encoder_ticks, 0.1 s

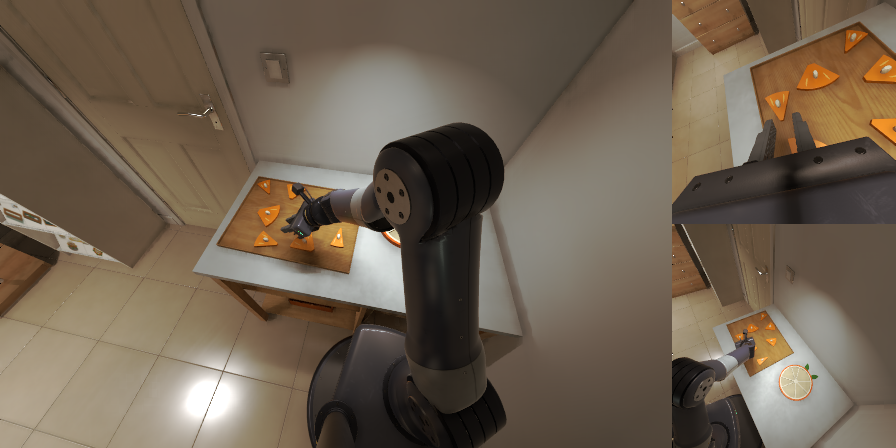R joints -48 39 97 79 33 69, 326 477 124, -6 73 -68, 100 8 -1, 26. Torso joints 484. Base. Camera 8 183 699, 54 22 -81, 38 -92 0
1499,2497,3147,2942,2424,2828,26,484,0,0,2048

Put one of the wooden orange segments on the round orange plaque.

1431,2569,3089,2962,2363,2847,26,484,0,0,2048
